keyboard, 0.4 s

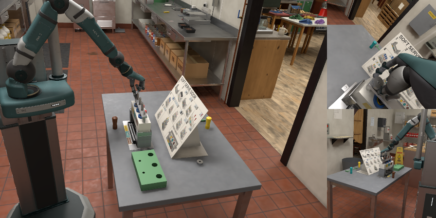R -98 662 1358, 1 100 1, 92 -1 39, 3, tips 0 32 124, 30 58 126, 7 44 71. Base. Camera 1714, 4 49 87, 100 -7 0

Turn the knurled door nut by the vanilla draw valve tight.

> x3 thumb 6 0 -2 index -4 3 0
